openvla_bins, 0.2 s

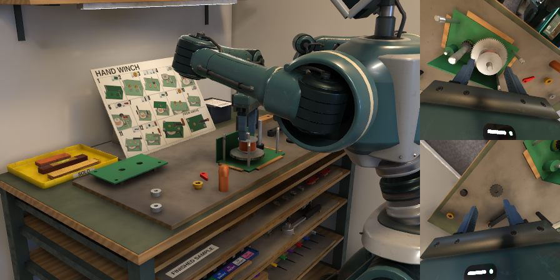R 296 -104 1471, 1 95 31, -94 11 -32, 57. L 109 -21 1298, 0 95 31, -42 28 -86, 66. Base. Camera 490, 0 -95 -32

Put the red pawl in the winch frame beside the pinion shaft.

128 128 128 128 128 128 132 107 118 103 130 96 121 140 128 128 128
